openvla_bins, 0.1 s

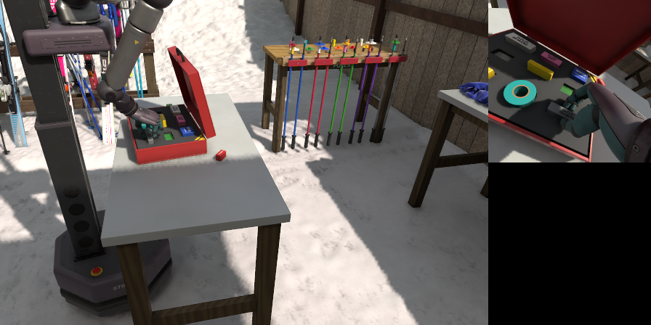R -354 -105 1321, -10 74 66, 94 -15 32, 20, tips 15 28 124, 24 63 125, 7 63 125, -10 42 56, -22 42 51. Base. Camera 1471, 3 -85 -52

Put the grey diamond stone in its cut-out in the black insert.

129 124 125 128 128 128 136 128 122 128 128 134 128 128 134 128 128 128 130 128 127 130 128 128 128
